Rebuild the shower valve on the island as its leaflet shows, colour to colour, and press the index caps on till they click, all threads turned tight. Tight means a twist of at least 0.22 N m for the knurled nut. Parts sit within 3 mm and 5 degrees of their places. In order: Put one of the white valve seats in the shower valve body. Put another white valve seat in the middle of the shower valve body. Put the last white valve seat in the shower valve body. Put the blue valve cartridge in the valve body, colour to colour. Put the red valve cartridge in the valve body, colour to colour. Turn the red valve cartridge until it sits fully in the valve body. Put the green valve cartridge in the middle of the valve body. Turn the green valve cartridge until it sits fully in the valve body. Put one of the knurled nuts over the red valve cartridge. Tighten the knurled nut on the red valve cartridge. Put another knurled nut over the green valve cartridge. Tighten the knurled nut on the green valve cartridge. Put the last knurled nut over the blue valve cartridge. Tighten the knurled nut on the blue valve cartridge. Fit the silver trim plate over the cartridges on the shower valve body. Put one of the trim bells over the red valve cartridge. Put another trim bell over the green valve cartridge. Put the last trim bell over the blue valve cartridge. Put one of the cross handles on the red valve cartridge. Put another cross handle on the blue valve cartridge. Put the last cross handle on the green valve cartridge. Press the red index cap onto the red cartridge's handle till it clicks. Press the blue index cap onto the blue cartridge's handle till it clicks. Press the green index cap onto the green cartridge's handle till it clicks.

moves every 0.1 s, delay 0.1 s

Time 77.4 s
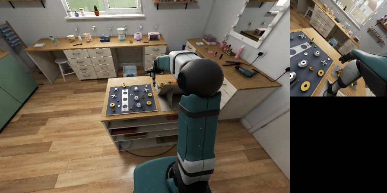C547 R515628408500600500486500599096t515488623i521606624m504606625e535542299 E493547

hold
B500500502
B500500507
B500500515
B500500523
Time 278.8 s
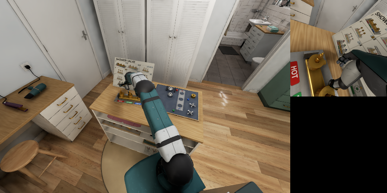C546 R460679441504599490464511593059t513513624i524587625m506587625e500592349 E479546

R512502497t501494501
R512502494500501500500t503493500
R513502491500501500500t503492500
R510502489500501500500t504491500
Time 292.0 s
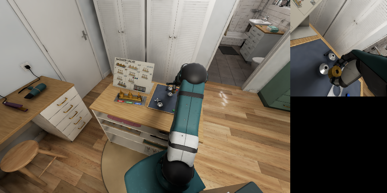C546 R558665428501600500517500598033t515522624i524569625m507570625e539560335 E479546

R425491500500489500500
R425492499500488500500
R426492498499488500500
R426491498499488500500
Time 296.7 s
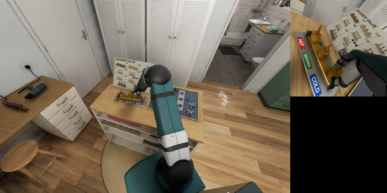C546 R485676422501600500472500596035t515521625i524570626m507570625e511565338 E479546

Rt500495500i500505500m500505500
Rt500483499i500518499m500518499
R498502502t500487500m500515500
Ri499511500
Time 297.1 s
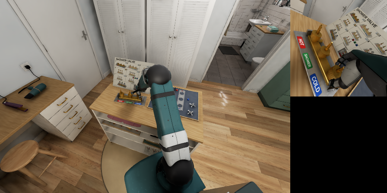C546 R485676422501600500472500596062t515508624i525585625m507585625e511566338 E479546

Rt500498500i499502500
hold
R498501502499500500500i500499500
R499503506497501499500
R500504510494502499500
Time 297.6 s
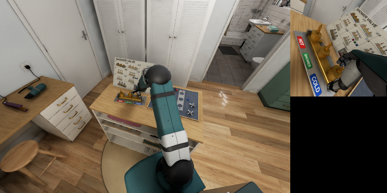C546 R485676422501600499472501596067t515506624i524587625m507587625e511566339 E479546

R501505512493502499500
R500504512494502499500
R493504508496500499500
R485502505499498499500
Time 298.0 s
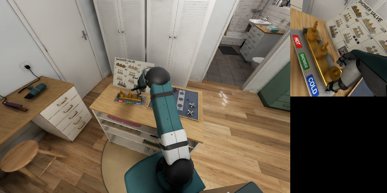C546 R486678426503599490475511596067t515506624i524587625m507587625e511571342 E479546

R483502504500497500500t500501500
R484501506t501503500
R486501510500499500500t502505500
R488501513t502507501
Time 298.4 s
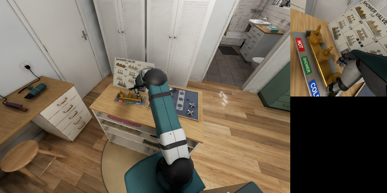C546 R480678427503599489472511595072t515501624i524587625m507587625e508573343 E479546

R491501515501499500500t500509501
R493501517t497510501
R497502517500500500500t495511500
R502502517500501500500t492509500
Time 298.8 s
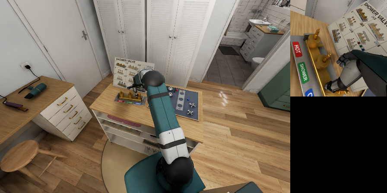C546 R477678432503599490471511595067t521505625i524587625m507587625e507578345 E479546

R507502516500502500500t491506499
R510502513500502500500t490502499
R513503507500502500500t492498499
R514502502500502500500t496496500
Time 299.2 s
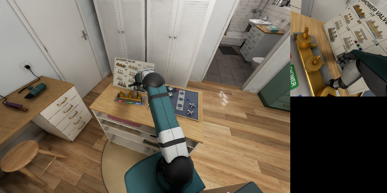C546 R481678437503599489474511596059t513514624i524587625m507587625e509580347 E479546

R512502497501502500500t498494500
R509502494t501493500
R506502490t502493500
R503502488t503492500
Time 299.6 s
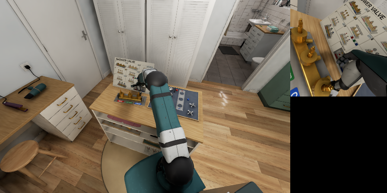C546 R486678435502599490476510597060t510512624i524587625m507587625e511576345 E479546

R500502487t505491500
R496502488499500500500t507492500
R492501490499499500500t508494501
R489501492500498500500t509497501
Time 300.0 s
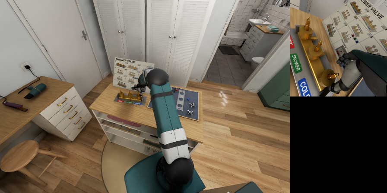C546 R486678428503599490475511596071t512501624i524587625m507587625e511572343 E479546

R486501495500498500500t507501501
R484502499499498500500t504503500
R484502504499498500500t501504500
R486502507500498500500t499504500
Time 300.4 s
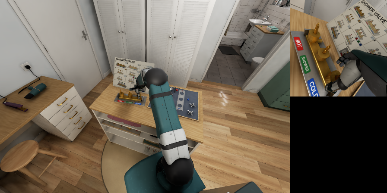C546 R481678427503599489472511595071t519502624i524587625m507587625e509572343 E479546

R488502510t498505500
R490502513t497506500
R493502516t497507500
R496502517t495508500
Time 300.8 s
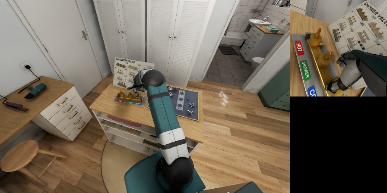C546 R477678431503599490471511595070t521503624i524587625m507587625e507576345 E479546

R501501517
R505502516500501500500t492505500
R510502513500502500500t490502500
R513503509500502500500t489499500
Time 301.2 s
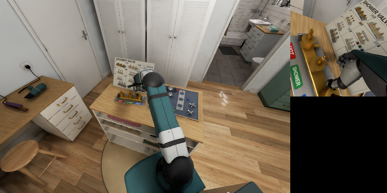C546 R479678436503599489473511596061t519512624i524587625m507587625e508580347 E479546

R514503504500502500500t491497500
R514503498500502500500t494495500
R511502493t497494500
R507502490500501499500t500493500
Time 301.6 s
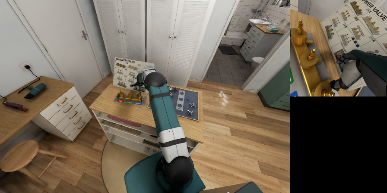C546 R486678436503599490476511597062t509510624i524587625m507587625e511578346 E479546

R503502490t503494500
R501502489t505494500
R497502488500500500500t507495500
R494502489500499500500t508496500
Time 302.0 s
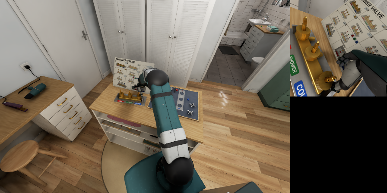C546 R487678431503599490476511597067t509506624i524587625m507587625e511573344 E479546

R490501492500498500500t508498500
R488502494499498500500t507501500
R491501498t505503500
R495501501t503504500
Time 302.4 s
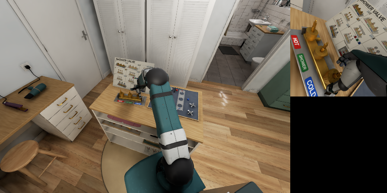C546 R484678427503599490474511596071t516502624i524587625m507587625e510572342 E479546

R497502502500500500500t502504500
R498502502t501505500
R497501502t501505501
R492501503500499500500t500505501
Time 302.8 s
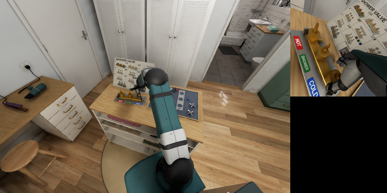C546 R484678426503599490473511596069t517503624i524587625m507587625e510571342 E479546

R486502505500498500500t500506501
R485502508
R487502511500499500500t500508500
R489502514t499509500
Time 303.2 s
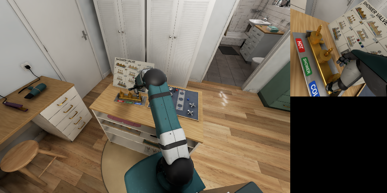C546 R479678428503599490472511595070t518502624i524587625m507587625e508574343 E479546

R492502516t497510500
R496502518t495509500
R500502518t493507500
R505502516500501500500t492504500
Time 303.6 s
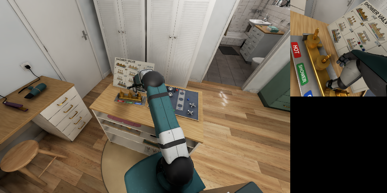C546 R477678433503599490471511595063t521510625i524587625m507587625e507578346 E479546

R510502514500502500500t491501500
R513502509500502500500t493497500
R514503504500502500500t495495500
R513502498500502500500t497494499
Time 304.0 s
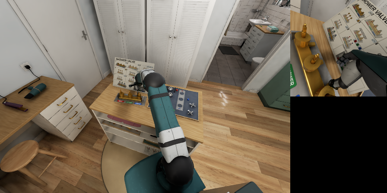C546 R483678437503599490475511596060t512513625i524587625m507587625e510580347 E479546

R511502493t499494499
R507502489500501500500t501492499
R503502488t503491500
R500502488t505491500
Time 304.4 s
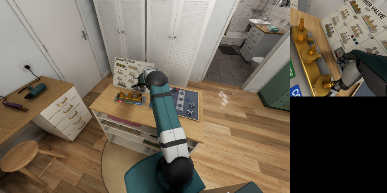C546 R487678433502599490476510597062t509510624i524587625m507587625e511575345 E479546

R496502488499499499500t506493500
R492502489t508495500
R489501491500498500500t508498501
R485501495500498500500t506501501
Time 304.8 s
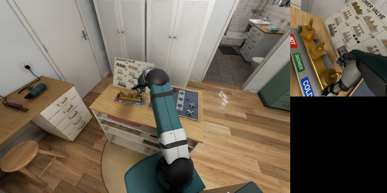C546 R485678427503599490474511596072t515501624i524587625m507587625e511572343 E479546

R483502500500498500500t504503501
R484502505500498500500t501504500
R486502508t499505500
R488502511499499500500t498506500
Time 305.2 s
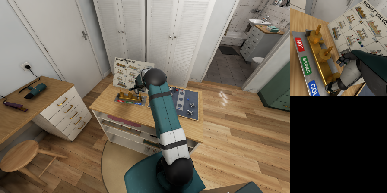C546 R479679428503599490471511595071t518501624i524587625m507587625e508573343 E479546

R491502514t497507500
R494501517t497508501
R498501518t495509501
R503502518501501500500t492508500
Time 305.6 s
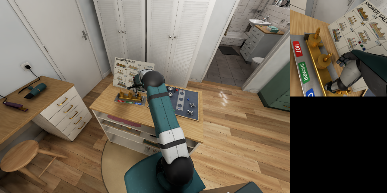C546 R477678432503599489471511595068t522505624i524587625m507587625e507578346 E479546

R507503516500502500500t490505500
R511503511500502500500t488502499
R514503507500502499500t491498499
R514502500500502499500t494495499
